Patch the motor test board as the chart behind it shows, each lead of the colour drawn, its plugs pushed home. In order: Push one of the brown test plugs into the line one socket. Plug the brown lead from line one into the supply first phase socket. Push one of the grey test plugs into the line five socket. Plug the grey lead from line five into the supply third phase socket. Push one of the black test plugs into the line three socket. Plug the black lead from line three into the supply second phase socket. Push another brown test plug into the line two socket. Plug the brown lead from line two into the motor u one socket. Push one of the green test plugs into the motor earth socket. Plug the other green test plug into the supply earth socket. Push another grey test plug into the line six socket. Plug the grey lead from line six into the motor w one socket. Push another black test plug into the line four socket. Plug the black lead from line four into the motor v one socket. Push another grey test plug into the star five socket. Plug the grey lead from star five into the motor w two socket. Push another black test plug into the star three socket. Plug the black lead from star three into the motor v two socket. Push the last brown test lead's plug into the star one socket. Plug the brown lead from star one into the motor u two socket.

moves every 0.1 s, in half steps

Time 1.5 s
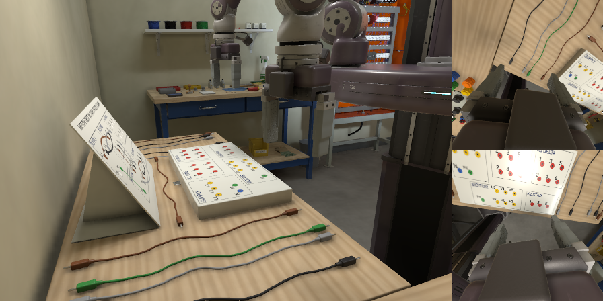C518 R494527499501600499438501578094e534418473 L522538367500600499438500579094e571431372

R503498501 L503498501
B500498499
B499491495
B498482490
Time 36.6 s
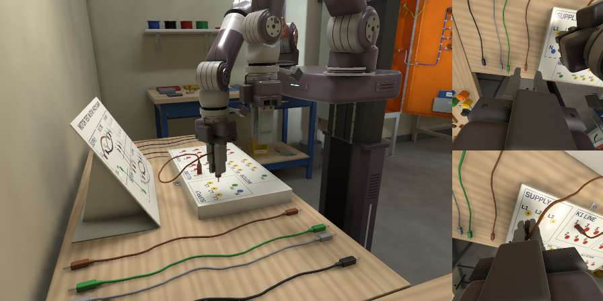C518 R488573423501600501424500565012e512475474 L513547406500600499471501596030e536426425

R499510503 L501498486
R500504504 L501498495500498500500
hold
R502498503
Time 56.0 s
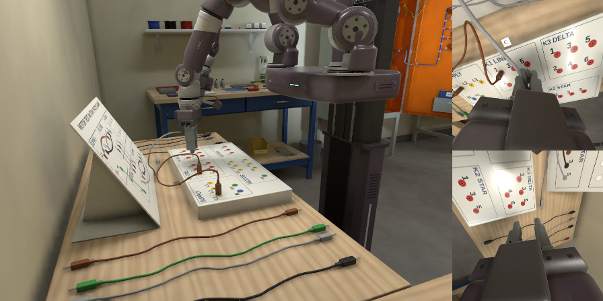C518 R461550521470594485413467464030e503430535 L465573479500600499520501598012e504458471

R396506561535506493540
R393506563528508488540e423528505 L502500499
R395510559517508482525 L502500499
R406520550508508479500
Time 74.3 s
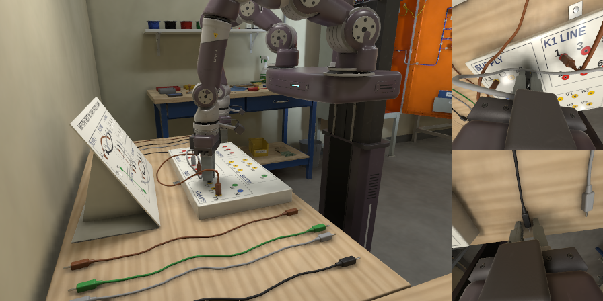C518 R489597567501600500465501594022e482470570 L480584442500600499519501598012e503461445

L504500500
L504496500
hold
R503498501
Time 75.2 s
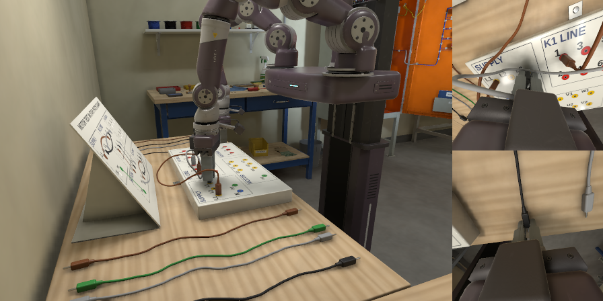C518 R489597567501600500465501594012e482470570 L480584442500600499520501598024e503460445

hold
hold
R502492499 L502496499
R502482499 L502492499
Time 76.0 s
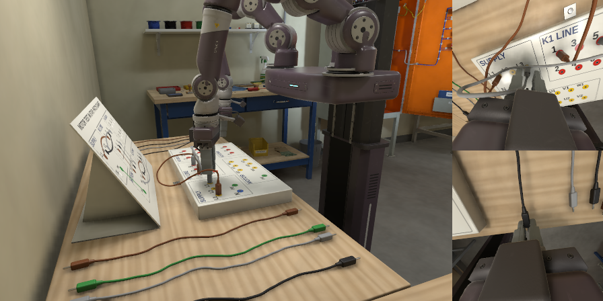C518 R488585568491600497463500593012e488458573 L480577442500600499519500598024e506455446

R489396521478498544500 L503444501
R487392524474500549500 L502442503
R487392524469498549500 L506444510504500500516
R488390526469492549500 L511448522511500498500
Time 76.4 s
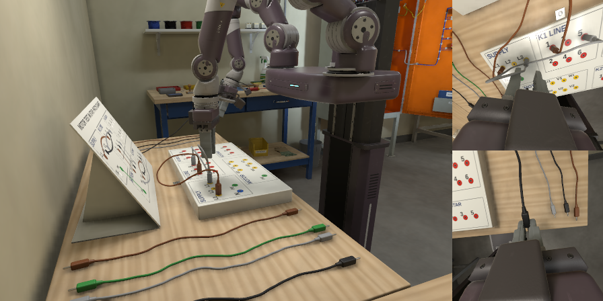C518 R485563573460589479462504592012e506442588 L481565443500600500519500598040e511445447

R491390524471482545500 L519450531516500495500
R495392522476468541500 L522450540520500495500
R499400517482454532500 L525452545525500494500
R503412510490444522500 L525452548526500496500
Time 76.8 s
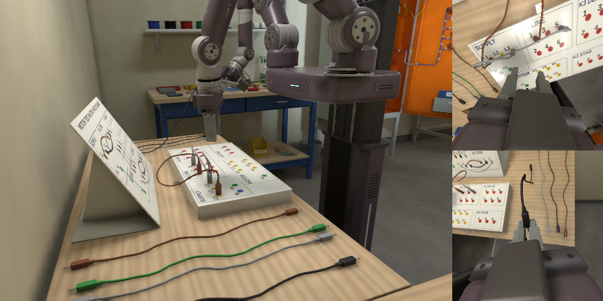C518 R483541578444570455442505581012e521432594 L485555451503599514519486597040e516437448

R509434488497446514500 L525452548526500496500
R512462458501452509500 L525452548525500494500
R511488425500462504500 L525452548526500493500
R512510397499472503500 L525450548526500493500
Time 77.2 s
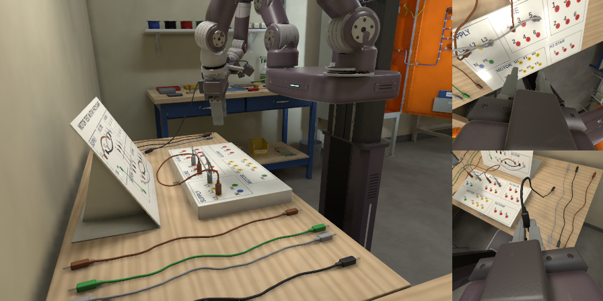C518 R484532570458566437417501556012e520428589 L490545462506595531518469593040e522431448

R513522380497478502500 L526450547526500496500
R515526374495482503500 L526450547526500496500
R515526374495482503500e446526461 L525454548525500494500e510490501
R515526374495482503500e443532445 L521458546523500495500e509484504
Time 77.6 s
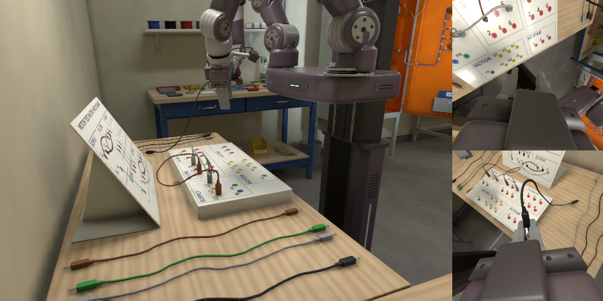C518 R486537548466564431411501545012e509432583 L494536471509589545517454587040e527426449

R515526371496482500500 L517472539518500496500
R515526371496484500500 L508488533514500496500
R515526371495484503500 L501506528
R515526374495482503500 L495518522504500500500
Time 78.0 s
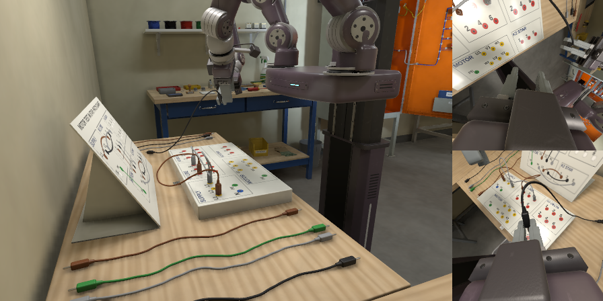C518 R489543521475561425406502533012e495440565 L496531479511583555516444581040e527426451

R514524381495484503500 L493522519
R514520393495486503500 L494520518
R512516416497488502500 L497516514
R509510445497492502500 L498510508
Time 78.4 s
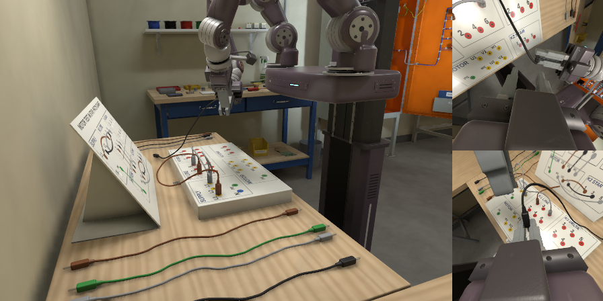C518 R492549496484559421402501520012e489447542 L494536483511582556516443581040e523429453

R506504471 L499504505
R503500489
R501498497500500500500
hold
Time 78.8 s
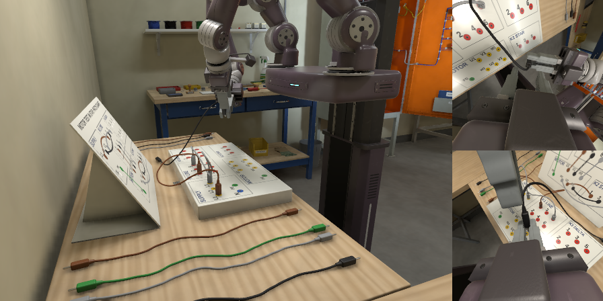C518 R493549492485558420402501519012e489448537 L493537484511582556516443581040e522430453

hold
hold
hold
hold
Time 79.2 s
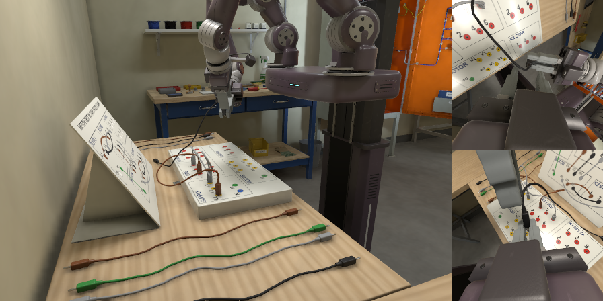C518 R493549492485558420402501519012e489448537 L493537484511582556516443581040e522430453

L500504504
L498512508
L496520516
L492526521
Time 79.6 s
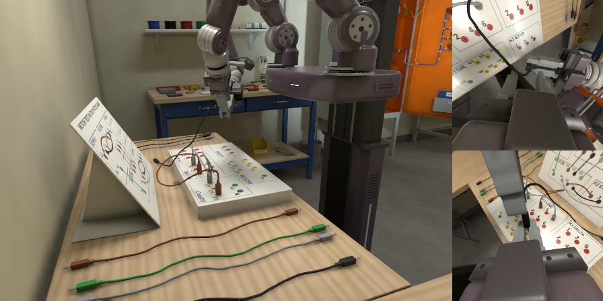C518 R493549492485558420402501519012e489448537 L492540487511582556516443581040e520432454

L492526521500502500500
L499524517
L500516512500500500500
L501508506
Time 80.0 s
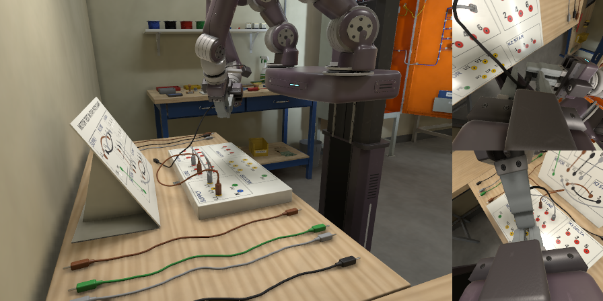C518 R492549492485558420402501519012e489448537 L491545490512582556516443581040e516436457

hold
hold
L503498501500500500460
hold
hold
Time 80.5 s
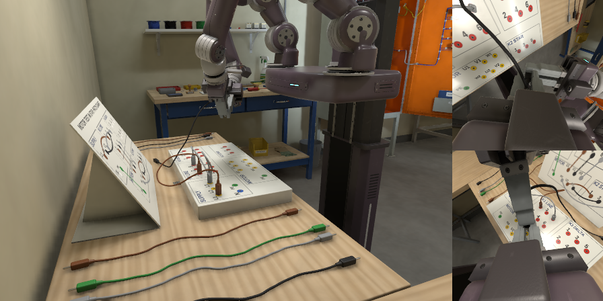C518 R493549492485558420402501519012e488448537 L491545490512582556516443581012e516436457

L503500498
hold
hold
R503498501
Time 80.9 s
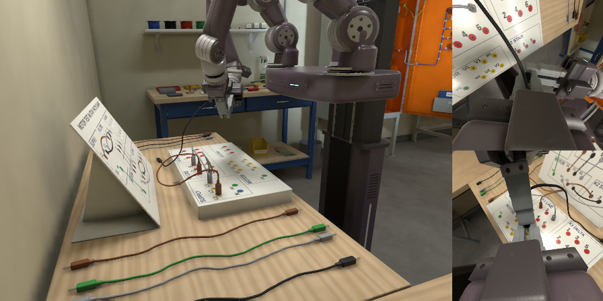C518 R493549492485558420402501519012e488448537 L491545490512582556516443580012e516436457

hold
hold
R503498501500500500518
hold
hold
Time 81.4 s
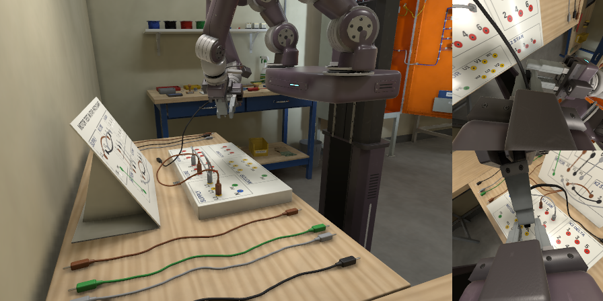C518 R493549492485558420402501519030e488448537 L491545490512582556516443581012e516436457

hold
R502496503
R505490511
R504484526504498502500 L498502497497500502500
R501478537510496508500 L492506491490500503500
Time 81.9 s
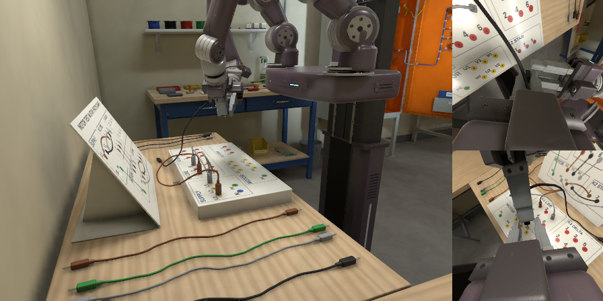C518 R493548494485559420402501518030e489446540 L491545490512583555516444581012e516436457

R491480543520492514500 L479514477479500504500
R479488543532486522500 L464526464466500506500
R466498540542482531500 L450536449456500508500
R454506535550478535500 L440542440448500511500
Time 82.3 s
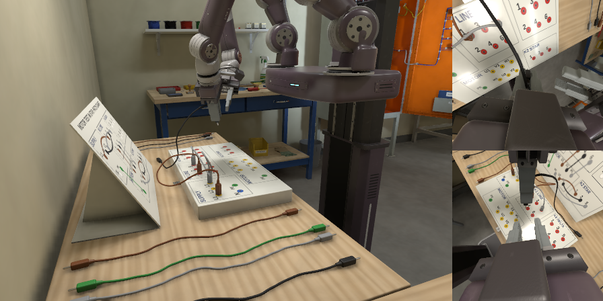C518 R488545503482571432402482508030e497435543 L484551483509593536518463591012e514438460

R446508535556478534500 L436548441449500512500
R440508539559478532500 L440552448456500513500
R431508544561480526500 L455556457466500509500
R424508551562484521500 L467560469478500506500
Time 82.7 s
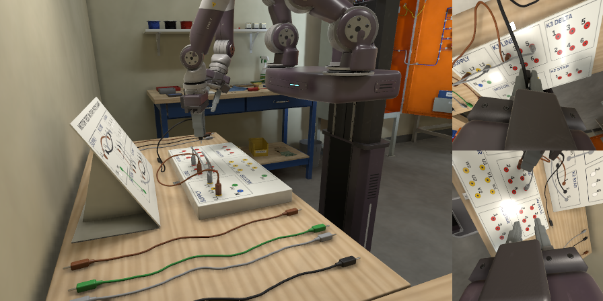C518 R475548512473588461409463480030e506429538 L472562472503600506520494598012e509447464

R414508555558488514500 L479558480487500506500
R404506558551494507500 L490550487493500504500
R399508561544502499540 L496536493497500502500
R396506563535506493540 L501522497
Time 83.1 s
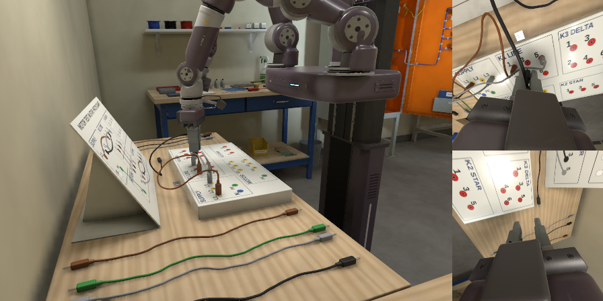C518 R456550524470595493413469462042e503433535 L468572469501600499520501598012e504456465

R396506563527508486540e413524504 L502510499e499508498
R396510561519508481524e451518504 L502504499e497506499
R407522554507506477500e422558522 Le499502498
R422542545498504473500
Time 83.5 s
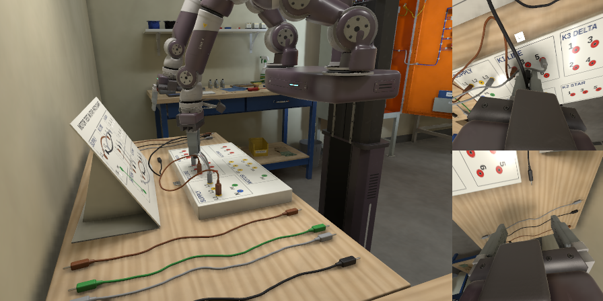C518 R435553537483598507408487463094e486440538 L468574469501600499520501598012e504457465

R438562533493502474500 L503498501
R455572523491500477500
R472564512492498486500
R485544507494498494500
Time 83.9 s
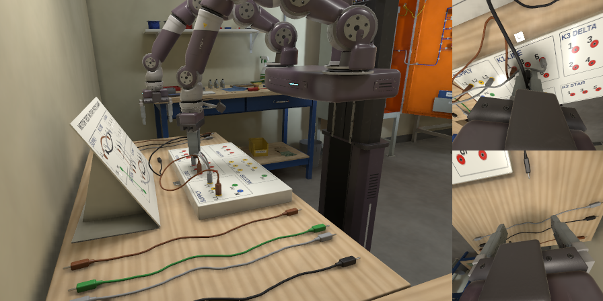C518 R424567542500600501407501464094e473459543 L468574469501600499520501598012e504457465

R494524501
R498510501
hold
hold
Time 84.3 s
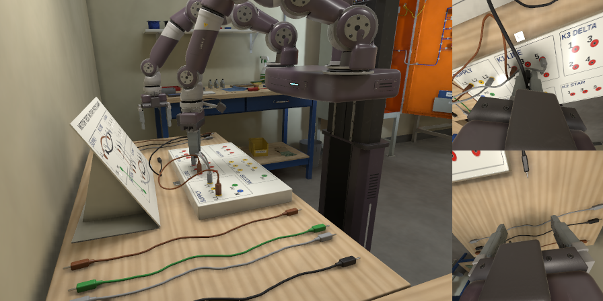C518 R423571543501600500407501464094e471463544 L468574469501600499520501598012e504457465

hold
hold
hold
R504496488502502499460 L502510499
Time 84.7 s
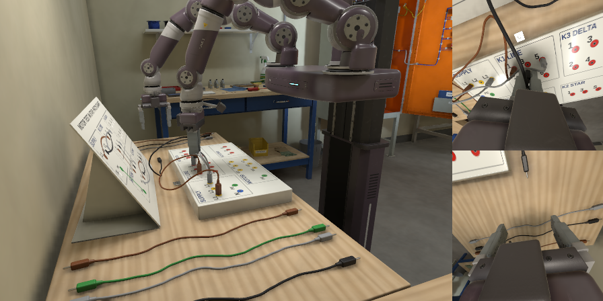C518 R423571543501600500407501464094e471463544 L468574469501600499520501598012e504457465

R508498474502504499460 L502520499
R513498452500506500460 L503524498
R518498433500508500469 L503524498
R521502419500510500500 L501520497
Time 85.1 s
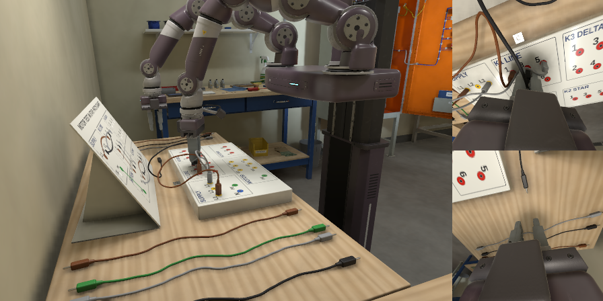C518 R425571532501600501405501469024e472462538 L468579469501600499520501598012e502461465

R523510415500510500500 L499514498
R521526424500508500500 L502510499
R516542438498506501500 L502508499
R511552456498504501500
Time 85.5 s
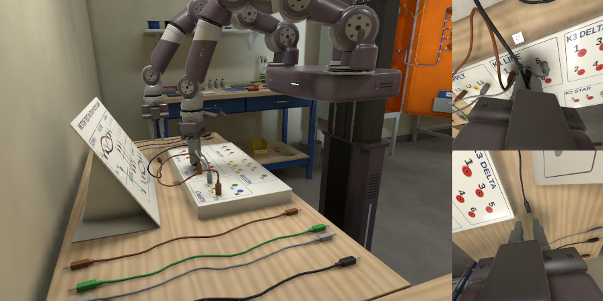C518 R429578517501600501403501474024e473466528 L468581469501600499520501598012e502463465

R506552471 L499504498
R506540482
R505524490
R503510493
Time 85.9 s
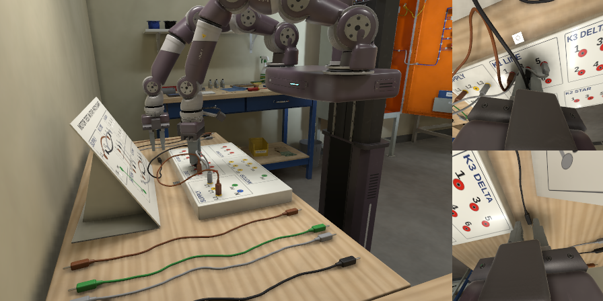C518 R430585514501600501403501474024e472473525 L468581469501600499520500598012e501463465

hold
hold
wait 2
R499504505500498500506 L502510499
R495510515500496500500 L502520499
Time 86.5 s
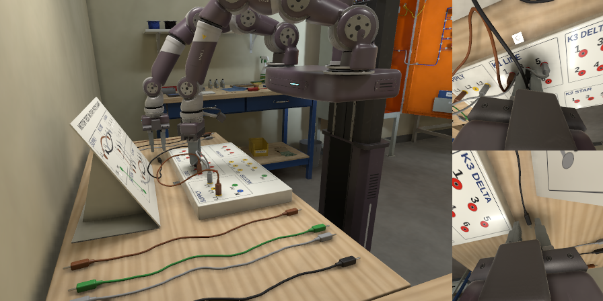C518 R430586515501600501404501474030e472474525 L468582469501600499520501598012e501463465

R492520526500492500500 L502522499
R488526531500490500500 L502522499
R490532525500492500500 L502522499
R493530516501494502500 L502518499
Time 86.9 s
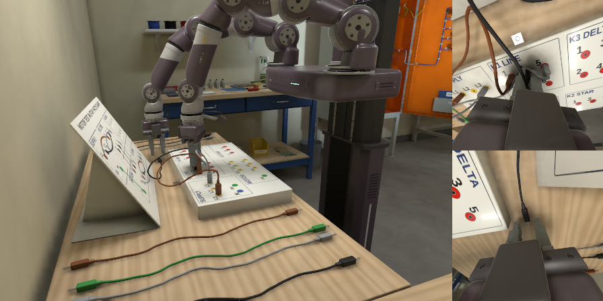C518 R428592520501600500405501468030e470480529 L468583469501600499520501598012e501465465

R497528507501498502500
R498526501
R500520500 L502518499
R500512500
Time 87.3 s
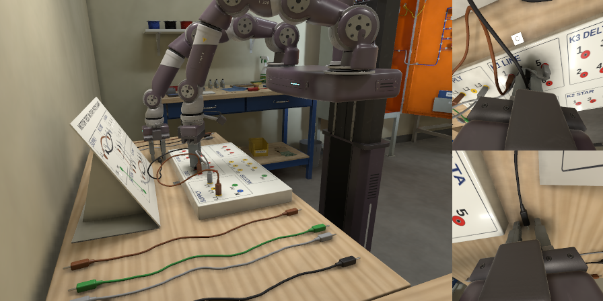C518 R427597521501600501405501467030e469485529 L468583469501600499520501598012e501465465

hold
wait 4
R499500498
hold
hold
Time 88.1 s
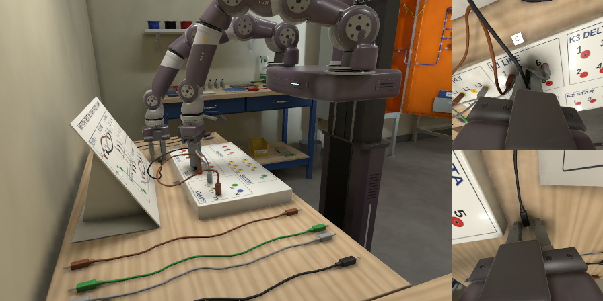C518 R427598521501600501405501467030e469486529 L468583469501600499520501598012e501465465

R500500500500500500470 L502508499
L502500499
L502498499
hold
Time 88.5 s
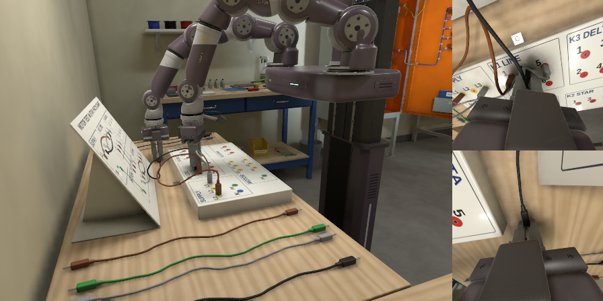C518 R427598521501600500406501467012e469486529 L468583469501600499520501598012e501465465

hold
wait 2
L502498499500500500512
hold
hold
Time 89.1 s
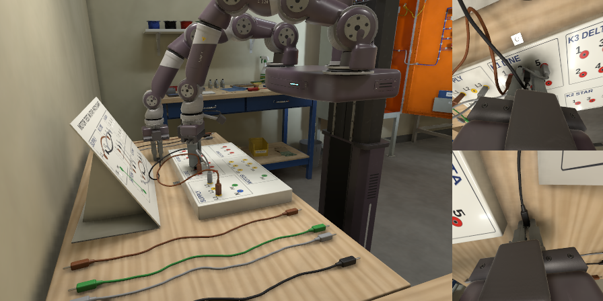C518 R427598521501600500405501467012e469486529 L468583469501600499520501598023e501464466

hold
R502494499 L502496496
R502482499501500502500 L503488498
R503460498504500507500 L503472498
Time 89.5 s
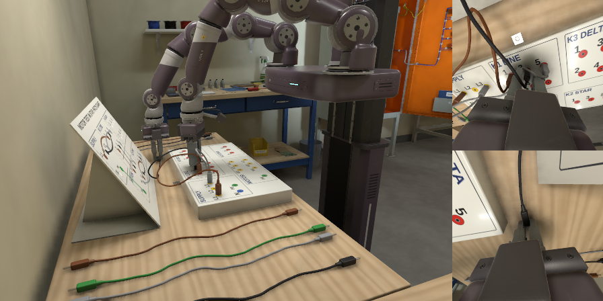C518 R427596521500600501405500467012e470484529 L468581469501600499520501598024e501463465

R506436499507500515500 L503450498
R516418495509500523500 L506430499502498499500
R530410488506500529500 L513420502504500500500
R549410477496500528500 L522416505511500498516
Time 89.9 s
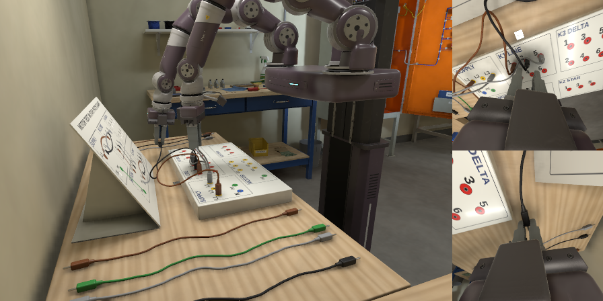C518 R431579519482598505407484467012e475465526 L469567469501600502520498598026e506452465

R566416467482500525500 L536416509520500495500
R579422464469502519500 L551418514529500494500
R585424460460504511500 L563418518537500492500
R588428460454506505500e530418519 L568418519541500491500
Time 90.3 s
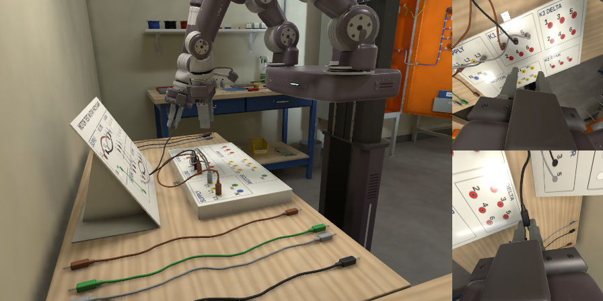C518 R446562512469594483409466475012e488445528 L480549472505597523519476595040e515437459

R593438457450508498500e529438525 L566418520543500490500e531472474
R598448454445510491500 L565422522541500491500
R603460454444510485500 L560428522538500493500
R607478453442512477500 L548450525532500495500
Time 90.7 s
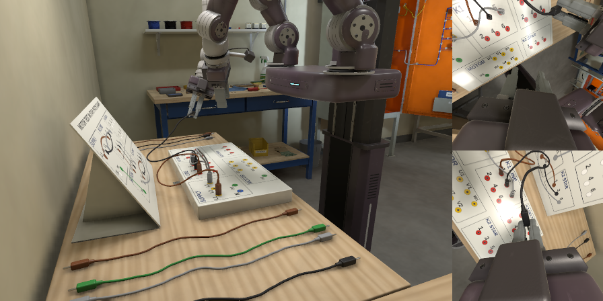C518 R467552503473583452406467496012e494435533 L493534477509587549517450585040e525427452

R611490451439514469500 L528476527523500495500
R604494455441514465500 L508502528514500496500
R594494462449514466500 L495520526
R573494470460512473500 L492524521
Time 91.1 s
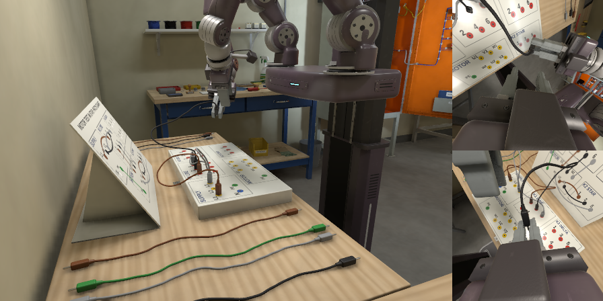C518 R488550494483565426402493516012e488443536 L494535483511582556516443581040e524428452

R547496481472508482500 L495516515
R527498491484504489500 L500508507
hold
R504500500
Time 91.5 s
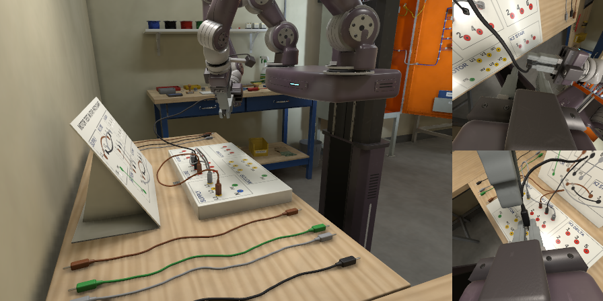C518 R492549492485558420402501519012e485449537 L493537484511582556516443580040e522430453

hold
hold
hold
hold
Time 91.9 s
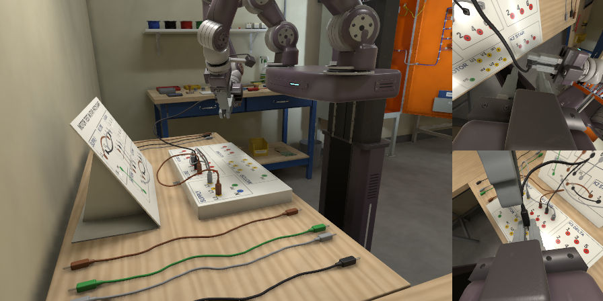C518 R492550492485558420402501519012e485449537 L493537484511582556516443580040e522430453

hold
R504500500
hold
hold
R503498501
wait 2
